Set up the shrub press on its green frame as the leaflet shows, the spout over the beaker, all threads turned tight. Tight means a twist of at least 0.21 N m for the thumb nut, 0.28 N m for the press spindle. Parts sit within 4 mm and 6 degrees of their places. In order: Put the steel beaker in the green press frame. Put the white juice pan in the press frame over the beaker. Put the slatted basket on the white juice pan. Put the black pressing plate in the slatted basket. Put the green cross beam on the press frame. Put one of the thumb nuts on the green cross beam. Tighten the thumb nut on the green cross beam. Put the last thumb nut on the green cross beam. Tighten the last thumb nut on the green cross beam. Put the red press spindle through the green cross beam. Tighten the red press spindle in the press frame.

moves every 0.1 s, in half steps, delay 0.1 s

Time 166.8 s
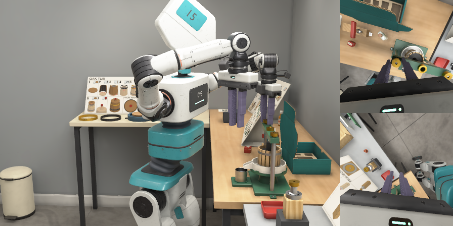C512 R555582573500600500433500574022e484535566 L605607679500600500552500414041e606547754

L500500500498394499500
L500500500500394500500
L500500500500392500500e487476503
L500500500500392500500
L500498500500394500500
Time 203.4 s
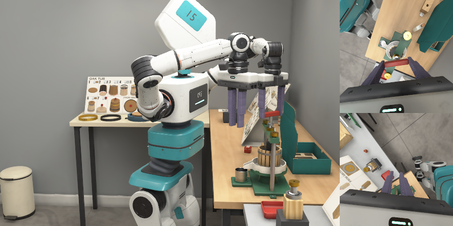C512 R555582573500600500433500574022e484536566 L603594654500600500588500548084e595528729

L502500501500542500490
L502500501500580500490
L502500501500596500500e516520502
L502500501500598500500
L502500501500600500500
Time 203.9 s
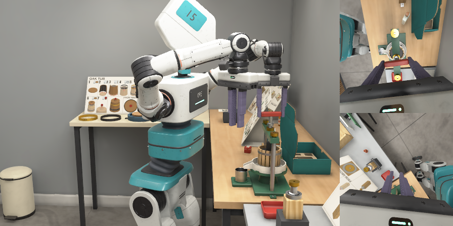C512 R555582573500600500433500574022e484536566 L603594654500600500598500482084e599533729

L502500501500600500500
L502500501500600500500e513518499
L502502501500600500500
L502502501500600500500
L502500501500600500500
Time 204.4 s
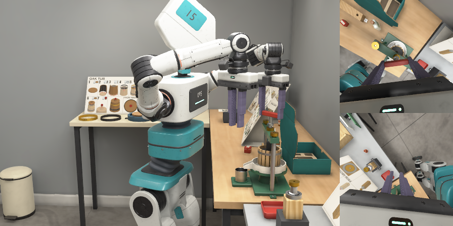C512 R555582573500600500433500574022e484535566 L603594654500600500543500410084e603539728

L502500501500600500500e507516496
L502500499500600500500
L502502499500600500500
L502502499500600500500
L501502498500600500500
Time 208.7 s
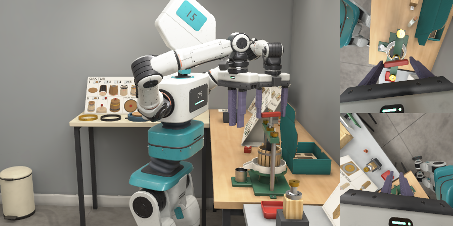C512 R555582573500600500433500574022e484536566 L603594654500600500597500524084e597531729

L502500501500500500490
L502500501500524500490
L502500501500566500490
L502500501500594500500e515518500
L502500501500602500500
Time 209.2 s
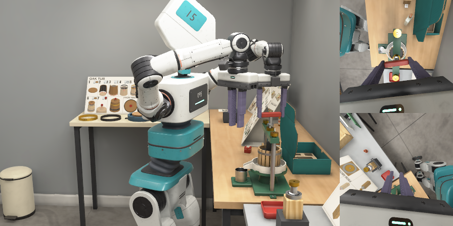C512 R555582573500600500433500574022e484536566 L603594654500600500600500492084e599533729

L502502501500604500500
L502502499500606500500
L502502499500604500500e511520497
L502502499500604500500
L501502498500604500500
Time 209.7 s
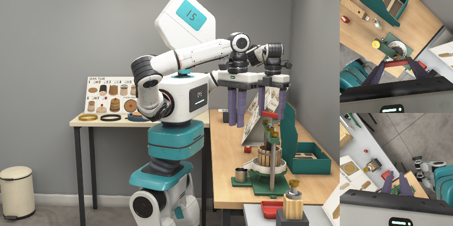C512 R555582573500600500433500574022e484536566 L603594654500600500548500412084e603539728

L500502500500604500500
L500502500500604500500e507516496
L500502500500604500500
L500502500500604500500
L500502500500606500500
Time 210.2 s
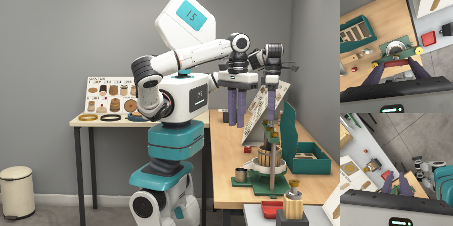C512 R555582573500600500433500574022e484536566 L603594654500600500454500411084e605545727

L500502500500606500500e506514493
L500502500500604500500
L500500500500580500500
L500500500500538500500
L500500500500510500500
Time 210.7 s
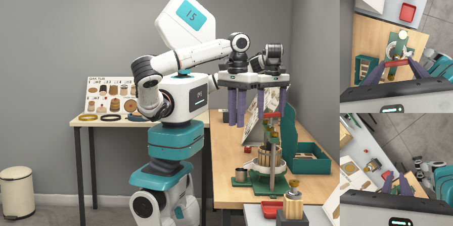C512 R555582573500600500433500574022e484536566 L603595654500600500403500476084e607549726

hold
hold
L500500500500500500515
hold
hold
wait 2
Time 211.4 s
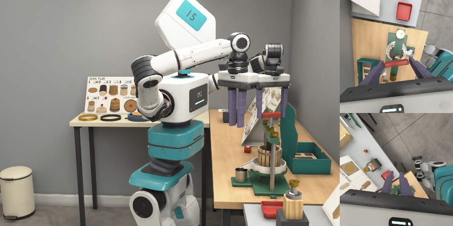C512 R555582573500600500433500574022e484536566 L603595654500600500403500478099e607549726

L500500500
L500500500500476500500
L502500501500434500500
L502500501500406500500
L500500500500398500500e492478506
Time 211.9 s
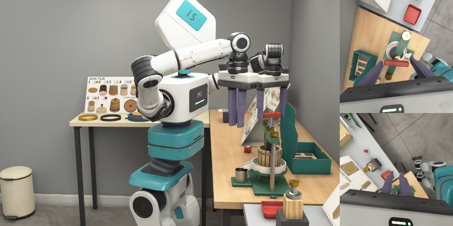C512 R555582573500600500433500574022e484536566 L603595654500600500420500440099e606547726

L500500500500396500500
L499500502500396500500
L501500502500396500500
L502500501500396500500e490480507
L500498500500396500500
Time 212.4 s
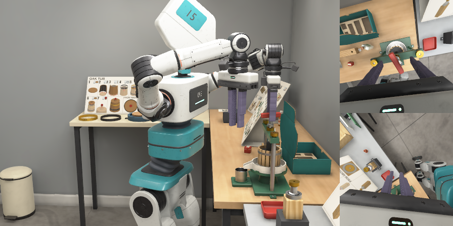C512 R555582573500600500433500574022e484536566 L604595654500600500506500400099e604542728

L498498499498398499500
L499500502498398499500
L499500502500396500500e488478507
L499500502499396502500
L500500500498396499500
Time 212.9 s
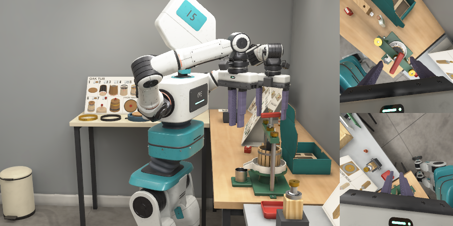C512 R555582573500600500433500574022e484536566 L603595654500600500586500449099e601536729

L500500500500396500500e482474503
L498500499500396500500
L498498499500398500500
L498500499500398500500
L501500498500396500500e478472498
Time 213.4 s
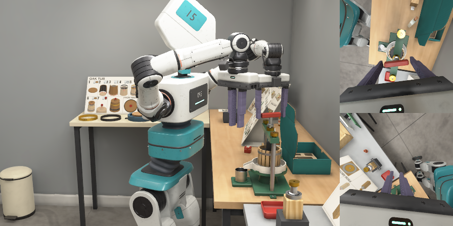C512 R555582573500600500433500574022e484536566 L603595654500600500590500543099e596530729

L500500500500396500500
L498500499500396500500
L498500499500396500500
L500500500501398498500
L501500498501398498500e469472491
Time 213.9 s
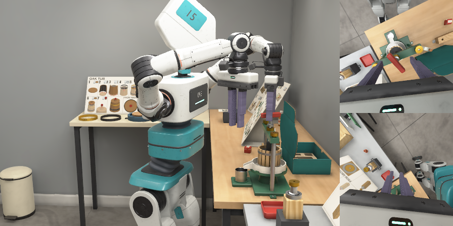C512 R555582573500600500433500574022e484536566 L603595654500600500514500599099e590523728

L501500498500420500500
L500498500500460500500
hold
hold
L500500500500502500460
L500500500500502500460
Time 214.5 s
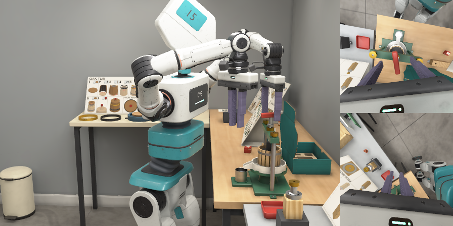C512 R555582573500600500433500574022e484536566 L603595654500600500477500597099e587520727

L500500500500500500460
hold
hold
L500500500500500500460
L500500500500500500460
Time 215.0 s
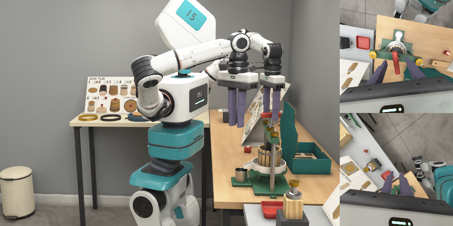C512 R555582573500600500433500574022e484536566 L603595654500600500477500597059e587520727

L500500500500500500460
L500500500500500500460
L500500500500500500462
hold
hold
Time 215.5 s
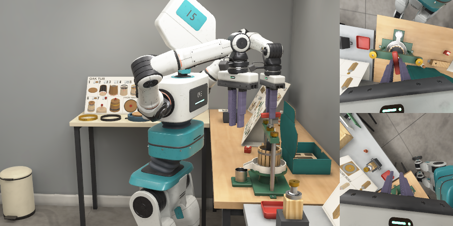C512 R555582573500600500433500574022e484536566 L603595654500600500477500597019e587520727

hold
hold
L502500501500524500500
L502500501500566500500
L501500502500594500500
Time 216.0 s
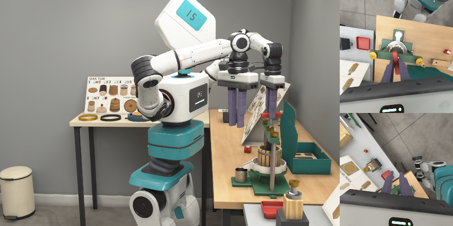C512 R555582573500600500433500574022e484536566 L603595654500600500491500600018e589522728

L501500502500604500500
L502500501500604500500e521522506
L502500501500604500500
L502500501500604500500
L502500501500604500500
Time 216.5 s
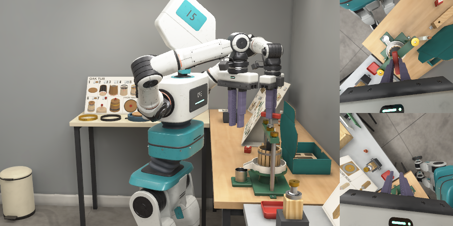C512 R555582573500600500433500574022e484536566 L603595654500600500577500564018e596529729

L502500501500604500500
L502500501500604500500e515520500
L502500501500604500500
L502500501500604500500
L502500501500604500500
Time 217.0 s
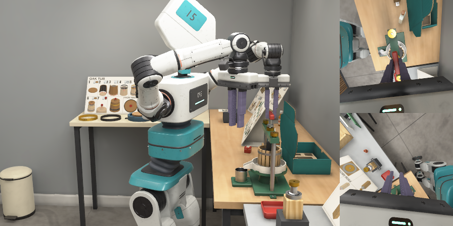C512 R555582573500600500433500574022e484536566 L603595654500600500596500471018e600535729

L502500501500604500500e512520495
L502500501500604500500
L502500501500604500500
L502500501500604500500
L500500500500604500500e508516494
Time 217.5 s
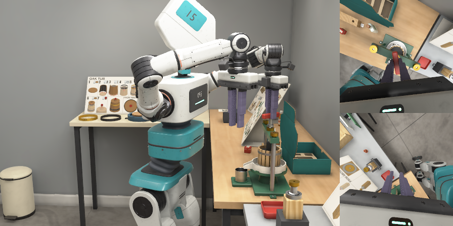C512 R555582573500600500433500574022e484536566 L603595654500600500529500404018e604542728

L500500500500604500500
L500500500500604500500
L500500500500604500500
L500500500500604500500e506514493
L500500500500604500500
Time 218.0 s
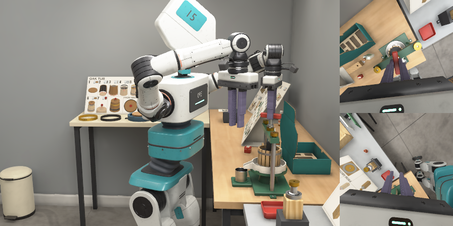C512 R555582573500600500433500574022e484536566 L603595654500600500437500423018e606547727

L500500500500604500500
L500500500500580500500
L500500500500538500500
L500500500500510500500
hold
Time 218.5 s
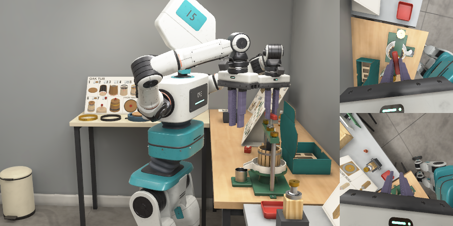C512 R555582573500600500433500574022e484536566 L603595654500600500403500477018e607550726

hold
L500500500500500500540
L500500500500500500540
L500500500500500500540
L500500500500500500540
L500500500500500500540
L500500500500500500540
L500500500500500500540
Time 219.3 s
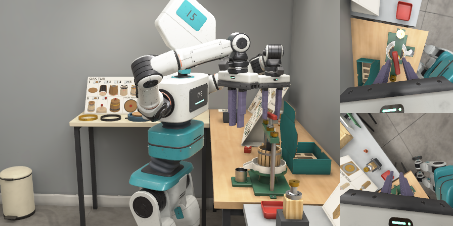C512 R555582573500600500433500574022e484536566 L603595654500600500403500478058e607549726

L500500500500500500540
hold
hold
hold
hold
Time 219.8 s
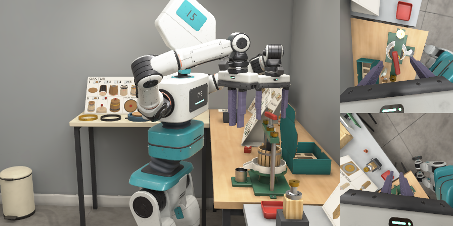C512 R555582573500600500433500574022e484536566 L603595654500600500403500478098e607549726

L500500500500476500500
L500500500500436500500e495484505
L502500501500406500500
L502500501500398500500
L502500501500396500500
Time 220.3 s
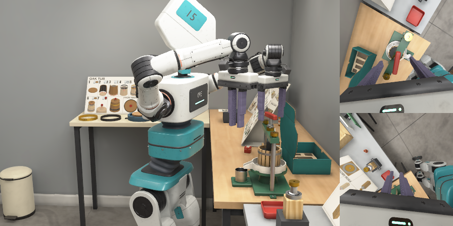C512 R555582573500600500433500574022e484536566 L603595654500600500426500432098e606546727

L499500502500396500500
L499500502500396500500e490478507
L500500500500396500500
L502498501500396500500
L499500502500396500500
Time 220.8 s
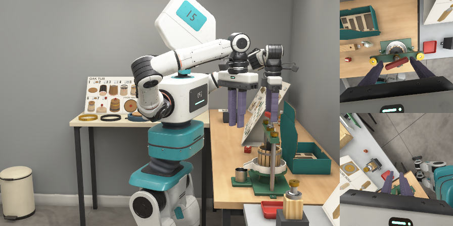C512 R555582573500600500433500574022e484536566 L603595654500600500515500401098e604541728

L499500502500396500500e490476507
L500500500500396500500
L498500499498398499500
L500500500498398499500
L499498502500396500500e482474503
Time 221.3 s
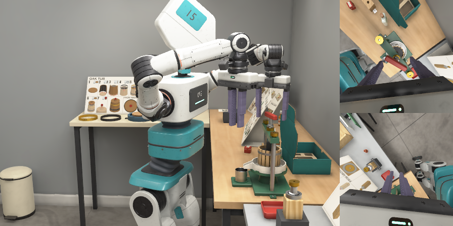C512 R555582573500600500433500574022e484535566 L603596654500600500590500457098e601536729

L498498499500396500500
L498500499500396500500
L500500500500396500500
L500500500500396500500e478474498
L498500499500398500500
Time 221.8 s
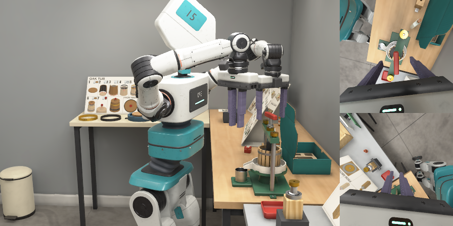C512 R555582573500600500433500574022e484536566 L603595654500600500585500552098e596529729

L499500498500398500500
L501500498500396500500
L500500500500396500500e473472494
L500500500501396498500
L500498500501420498500
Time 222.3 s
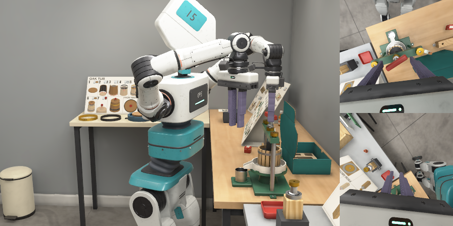C512 R555582573500600500433500574022e484536566 L603596654500600500504500600098e589522727

L500498500500462500500
hold
hold
L498500499500502500460
L498500499500500500460
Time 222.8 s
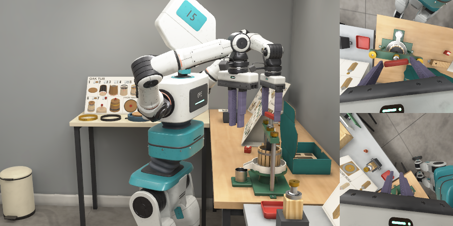C512 R555582573500600500433500574022e484536566 L603595654500600500477500597098e587521727

L500500500500500500460
L500500500500500500460
L500500500500500500490
L500500500500500500490
L500500500500526500490
L502502501500570500500
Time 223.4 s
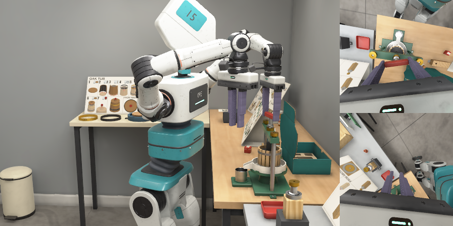C512 R555582573500600500433500574022e484536566 L603595654500600500480500598084e588521727

L501502502500600500500
L501502502500608500500e525524507
L501502502500608500500
L502502501500610500500
L502502501500610500500
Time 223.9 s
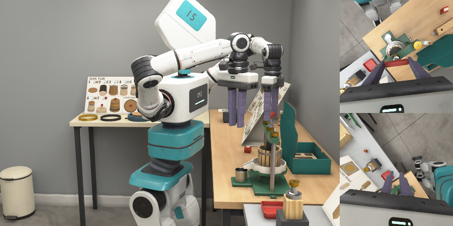C512 R555582573500600500433500574022e484536566 L603595654500600500567500574084e595528729

L502502501500610500500e520524502
L502502501500608500500
L502502501500608500500
L502502501500610500500
L502502501500610500500e513522497
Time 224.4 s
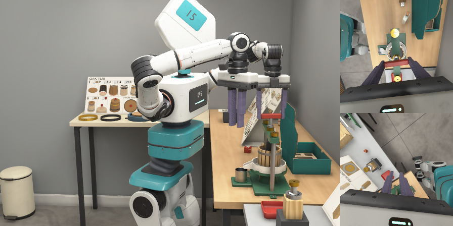C512 R555582573500600500433500574022e484536566 L603596654500600500598500481084e601536729

L502502501500610500500
L502502501500610500500
L502502501500610500500
L502502499500608500500e510518494
L502502499500608500500
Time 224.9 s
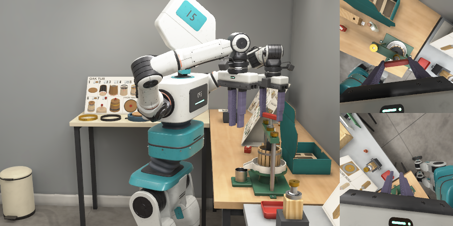C512 R555582573500600500433500574022e484536566 L603596654500600500533500406084e604542728

L501502498500610500500
L500502500500598500500
L500502500500574500500
L500502500500558500500
L500502500500554500500e501502498
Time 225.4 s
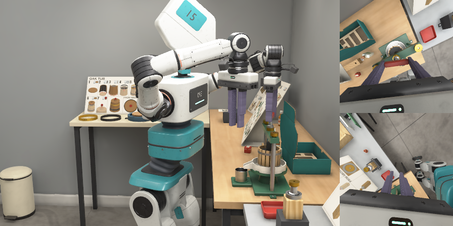C512 R555582573500600500433500574022e484536566 L603596654500600500450500413084e606547727

L500502500500542500500
L500502500500522500500
hold
hold
L502502501500502500515
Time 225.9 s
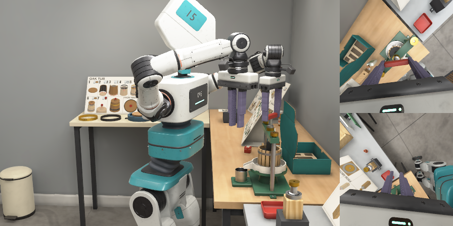C512 R555582573500600500433500574022e484536566 L603596654500600500432500427084e606546727

hold
hold
hold
L500500500
L498498499500502500500
hold
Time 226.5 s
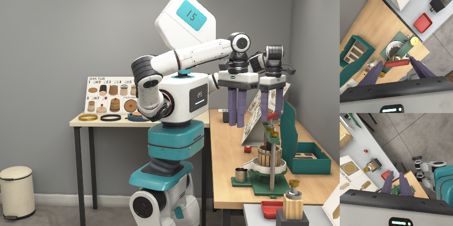C512 R555582573500600500433500574022e484536566 L603596654500600500431500427099e606547727

hold
hold
L500478500
L500458500e486472498
L499448504e479456502
L497448512500498500500e476452510
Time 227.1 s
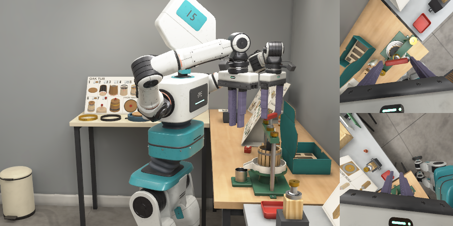C512 R555582573500600500433500574022e484536566 L603590654500600500431500428099e603541727

L494450536500494500500e480456534
L490456564500492500500e488468559
L486468586500492500500e489476582
L483482597500494500500e488480594
L483496599502494501500e490494595
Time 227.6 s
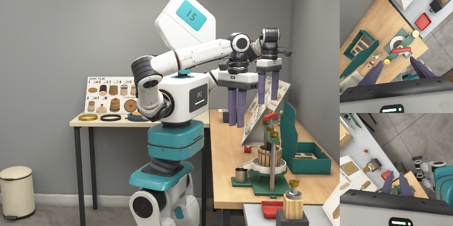C512 R555582573500600500433500574022e484536566 L601579669500600499435500424099e599533745

L483502591e493508585
L486504571502496501500e494512565
L491502547502496501500e494510544
L495502524
hold
